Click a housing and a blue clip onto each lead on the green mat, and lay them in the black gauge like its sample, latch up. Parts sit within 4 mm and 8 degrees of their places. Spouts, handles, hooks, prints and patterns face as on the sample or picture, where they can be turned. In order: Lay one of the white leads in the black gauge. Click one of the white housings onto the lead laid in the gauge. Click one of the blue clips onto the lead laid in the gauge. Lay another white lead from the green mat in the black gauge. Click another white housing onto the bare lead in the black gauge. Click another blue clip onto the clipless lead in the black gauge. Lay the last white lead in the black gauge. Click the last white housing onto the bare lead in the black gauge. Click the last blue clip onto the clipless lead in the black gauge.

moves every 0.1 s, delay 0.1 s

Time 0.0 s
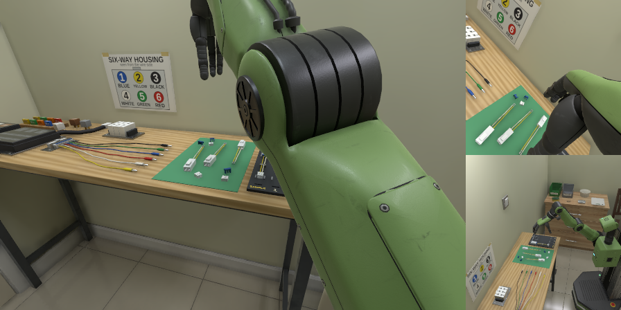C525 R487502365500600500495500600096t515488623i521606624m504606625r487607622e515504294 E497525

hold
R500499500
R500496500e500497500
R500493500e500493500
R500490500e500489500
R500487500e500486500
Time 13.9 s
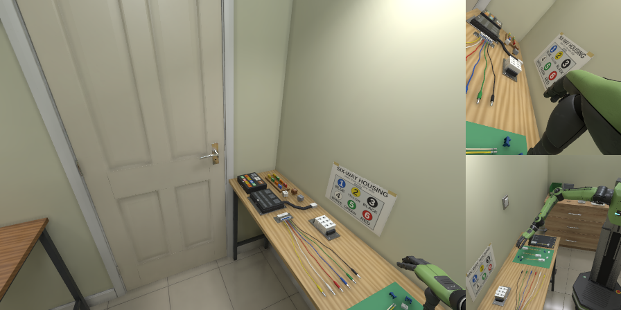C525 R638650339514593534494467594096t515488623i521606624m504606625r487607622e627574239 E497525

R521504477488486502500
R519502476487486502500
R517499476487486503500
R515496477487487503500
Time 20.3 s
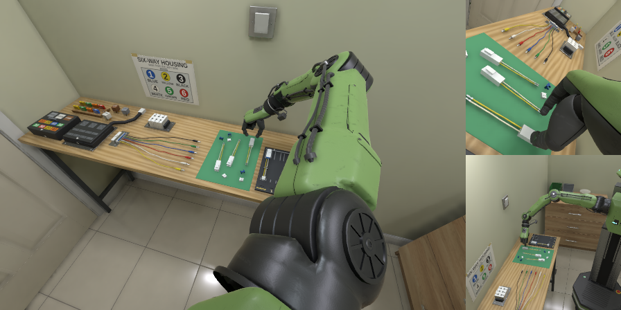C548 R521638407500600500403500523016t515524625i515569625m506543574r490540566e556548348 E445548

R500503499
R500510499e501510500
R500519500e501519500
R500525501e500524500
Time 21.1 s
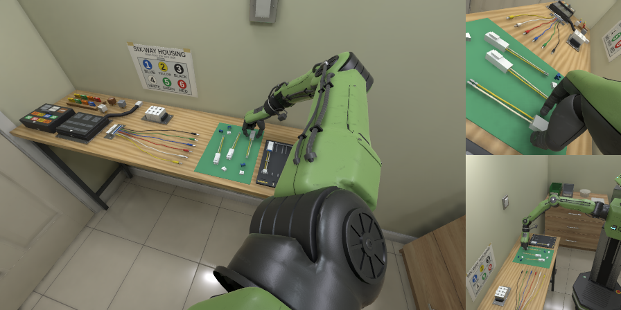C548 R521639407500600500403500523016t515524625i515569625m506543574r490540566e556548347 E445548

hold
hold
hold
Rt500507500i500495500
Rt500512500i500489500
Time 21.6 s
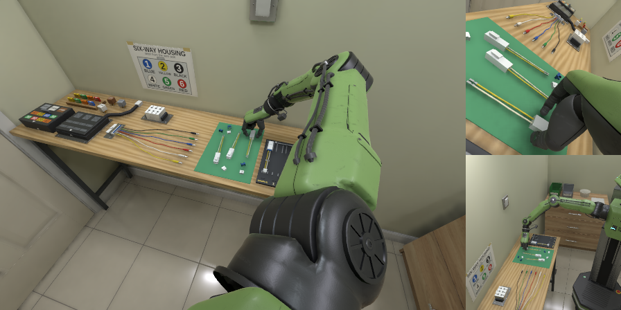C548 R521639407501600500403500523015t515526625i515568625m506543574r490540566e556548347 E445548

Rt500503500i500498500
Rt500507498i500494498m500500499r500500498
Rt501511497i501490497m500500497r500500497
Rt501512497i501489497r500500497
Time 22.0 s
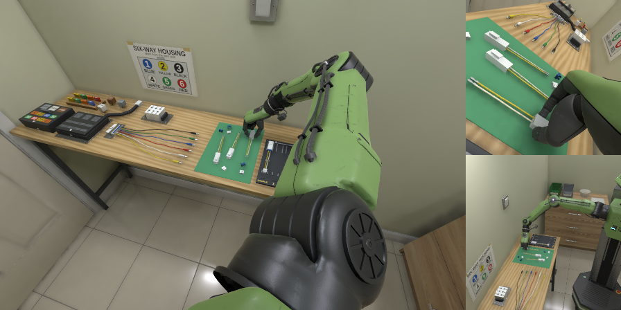C548 R521639407501600500403500523005t515533624i515562625m506543573r490540564e556548347 E445548

Rt501511497m500500497r500500497
Rm500500497r500500497
Ri502490497m500500497r500500497
Rm500500497r500500497
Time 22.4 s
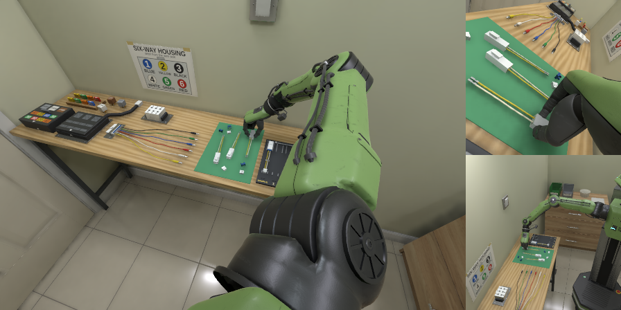C548 R521639407501600500403500523004t515533624i515562625m506544569r490540561e556548347 E445548

hold
R500499500m500500497r500501497
R500495500e500496500
R500489500m500500497e500489500
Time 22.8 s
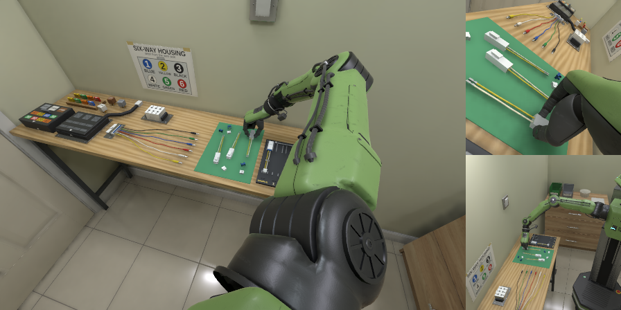C548 R521639407500600500403500523004t515533624i516562625m506544566r490541557e556548347 E445548

R500482499m500501498r500501499e500483500
R500477499e500479500
R500472499e500476500
R500471499e499476500
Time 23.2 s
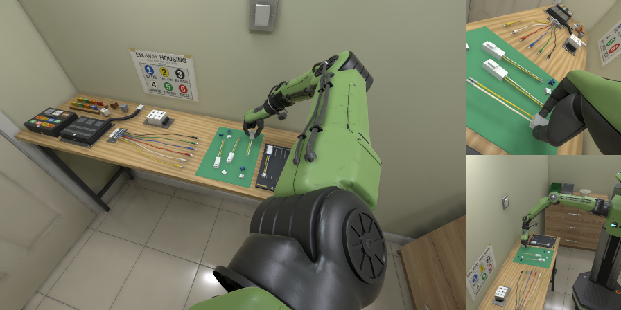C548 R521638408500600500403500523005t515533624i516562625m506545564r490542556e556548348 E445548

R500473499e499477500
R500476498e500478500
R500476498e500478500
R500476498e500478500
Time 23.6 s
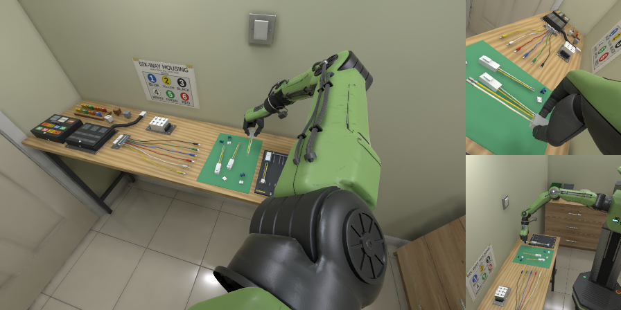C548 R521637408500600499403500522005t515533624i516562625m506545564r490542556e556548348 E445548

R500476498e500478500
R500476498e500478500
R500477498e500478500
R500477498e500478500
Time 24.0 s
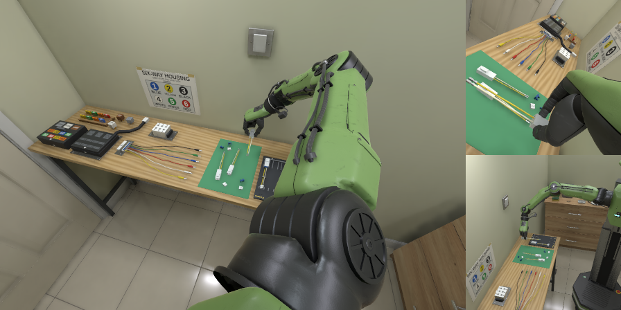C548 R521637408500600499403500522005t515533624i516562625m506545564r490542556e556548348 E445548

R500480498e501479500
R500486499e501483499
R500493499e501492500
hold
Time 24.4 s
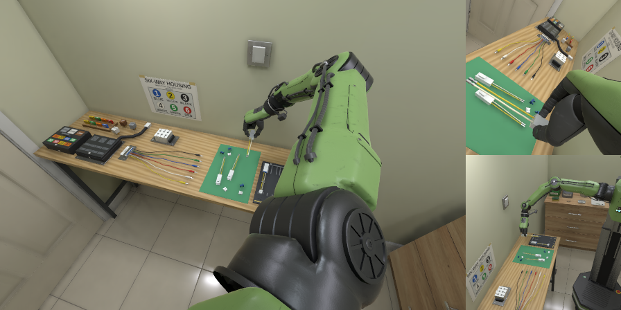C548 R521639407501600500403500523005t515533624i516562625m506545564r490542556e556548348 E445548

hold
R505506497
R511512493
R517520487500501501500
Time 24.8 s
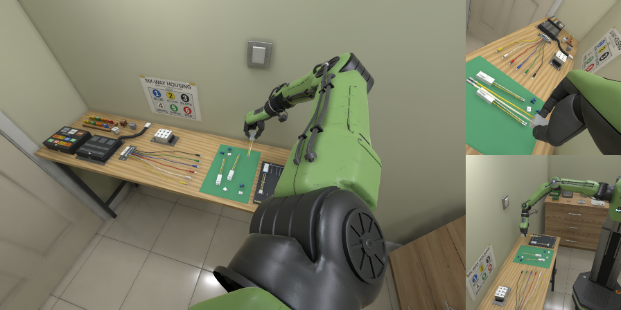C548 R524641406501600500403501523005t515533624i516562625m506545564r490542556e558550347 E445548

R521525484
R525528481500502501500
R527530479
R528530477501502500500
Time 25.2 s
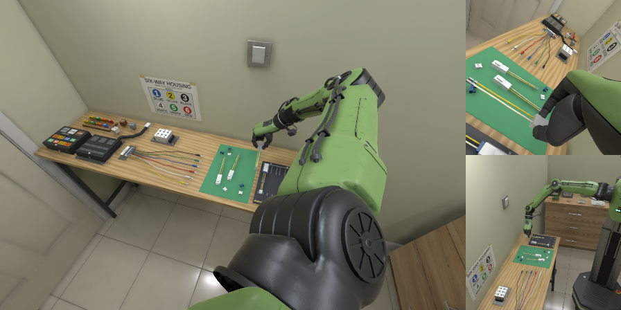C548 R533653398499600500403499525005t515533624i516562625m506545564r490542556e566557342 E445548

R527529477
R524526478501502499500
R521522481
R516516484501502500500
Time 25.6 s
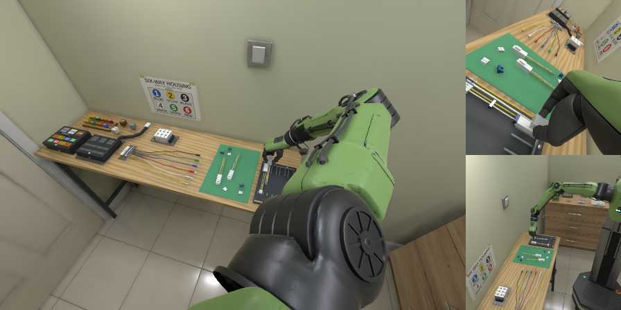C548 R544664389500600502404499528005t515533624i516562625m506545564r490542556e573563336 E445548

R512512488
R506506494
R502502498500500499500
hold
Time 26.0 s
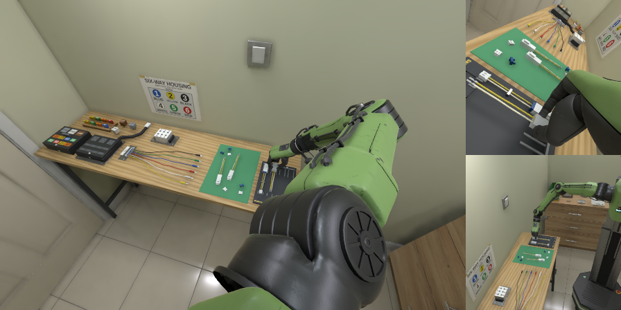C548 R547668386500600502404499529005t515533624i516562625m506545564r490542556e575566334 E445548

hold
hold
hold
hold
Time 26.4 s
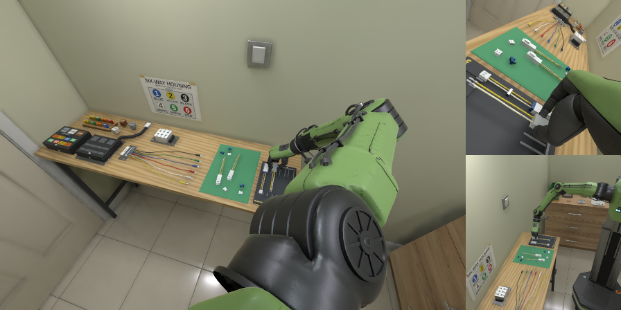C548 R547668386500600502404499529005t515533624i516562625m506545564r490542556e575565334 E445548

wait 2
R500501500
R500507500e500508500
R499514500e500515500
R499516501e500517500
R500511501e500512500
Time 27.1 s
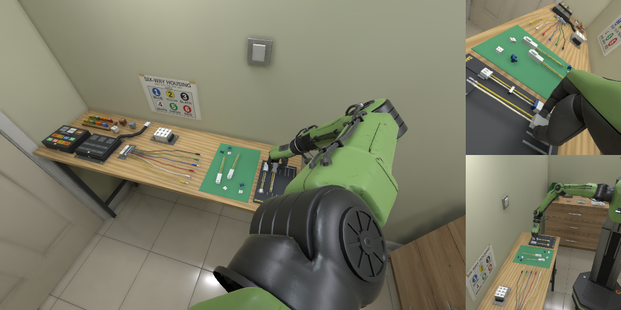C548 R547668386500600502404499529005t515533624i516562625m506545564r490542556e575566334 E445548

Rt502510497m500501499r500501499
hold
hold
hold
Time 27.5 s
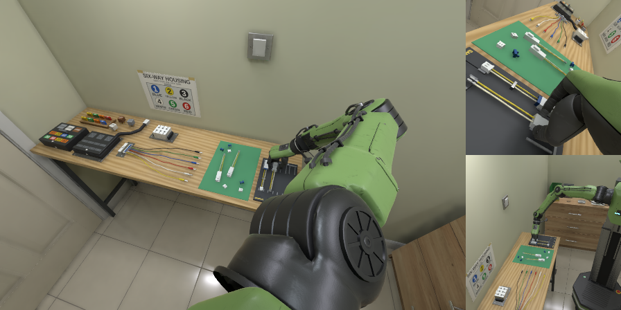C548 R547667386500600502404499529005t516533624i516562625m506546563r490543555e575565334 E445548

hold
hold
R500499501
hold
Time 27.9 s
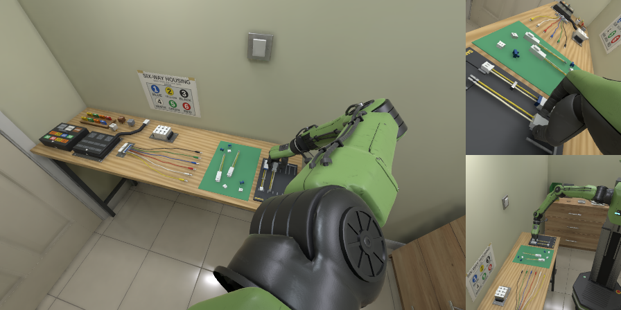C548 R547668386500600502404499529005t516533624i516562625m506546563r490543555e575565334 E445548

R500500501501500500500
hold
hold
hold
Rt500505499i500495499
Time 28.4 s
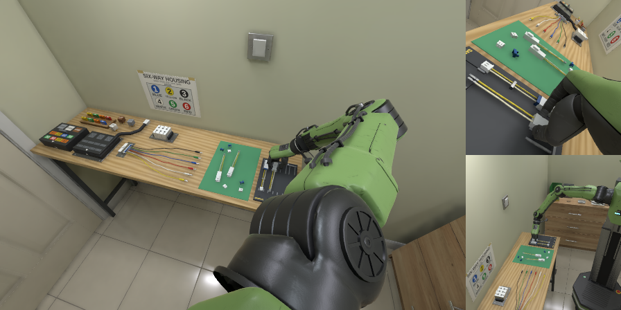C548 R547668386500600503404499529005t516533624i516562625m506546563r490543555e575566334 E445548

Rt499500500i500499500
Rt500498500i500501500
Rt500497500i500503500
Rt500497500i500504500
hold
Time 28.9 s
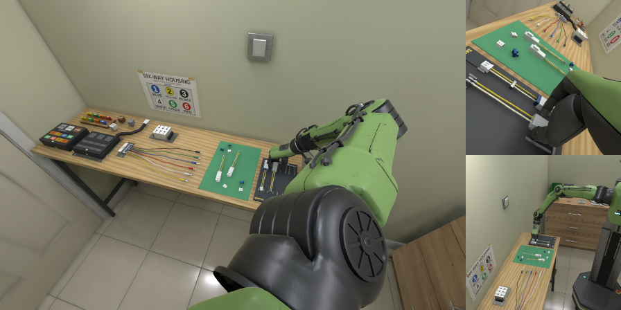C548 R547668386500600503404499529010t516530625i516564625m506546563r490543555e575566334 E445548

Rt500498500i500501500m500499505r500498504
Ri499500500m500498507r500499505
Rt499498500m500498507r500500506
R501500500m500500505r500499506
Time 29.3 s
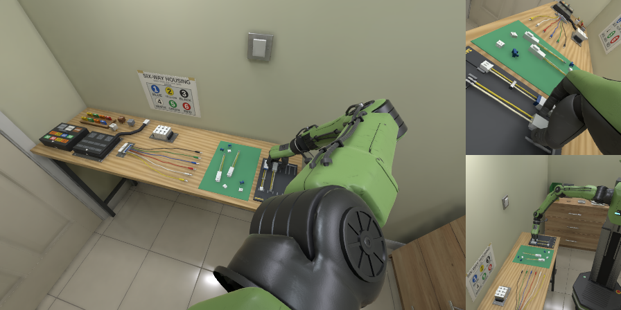C548 R547668386500600503404499529012t516528624i515567626m506544568r490542559e575566334 E445548

Rm500500505
R502500499m500500502r500498504
Rm500500502
Rr500500501
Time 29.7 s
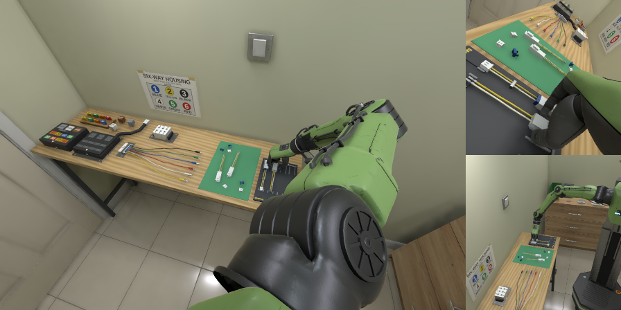C548 R548668386500600503404499529012t515528624i515567626m506543573r490540565e576566333 E445548

hold
hold
Rt500498500
hold
Rt500497500
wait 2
R500497499t500497501
R500491500e500491500
